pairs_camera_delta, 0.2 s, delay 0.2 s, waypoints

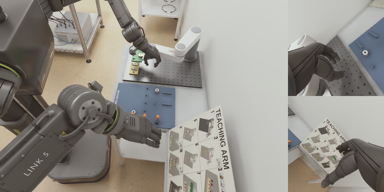R -18 104 478, -2 57 82, 100 -3 5, 81, tips 13 -10 103, 18 89 104, 3 90 105, -11 90 102, -24 88 86. L 38 -163 934, -3 57 82, -100 -6 1, 27, tips 12 -19 104, 20 -59 105, 5 -59 105, -8 -34 55, -18 -33 50. Base. Camera 807, 2 -57 -82

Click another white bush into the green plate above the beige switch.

R: rotation rx=+0.0 ry=-0.2 rz=+0.1 thumb thumb_x=+0 thumb_y=+0 thumb_z=+0 | L: position x=+28 y=+108 z=+24 rotation rx=-0.5 ry=+4.8 rz=+6.4 grip=+1 thumb thumb_x=+0 thumb_y=-1 thumb_z=+0 index index_x=+1 index_y=+0 index_z=+1 middle middle_x=+0 middle_y=+0 middle_z=+1 little little_x=+0 little_y=+0 little_z=+0 | base forward=+0 left=+0 turn_left=+0.0
